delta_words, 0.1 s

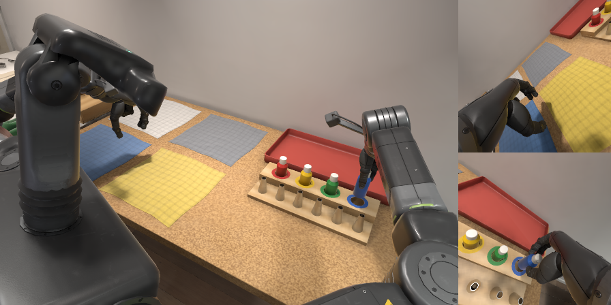R 341 473 598, 0 100 0, 59 0 81, 22, tips 15 26 125, 24 64 126, 6 63 125, -10 43 55, -22 42 51. L -255 441 754, -1 100 0, -64 0 -77, 56, tips 15 -12 124, 24 -82 125, 7 -83 125, -10 -40 66, -22 -40 59. Base. Camera 1380, 2 56 83, 100 -3 0

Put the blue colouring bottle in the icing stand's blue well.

R down 12 tipaway 0 close 15t501513497i499491497m500495498r500500500l501500501 L right 0 open 1t500500500i500500500m500500500r500500500l500500499
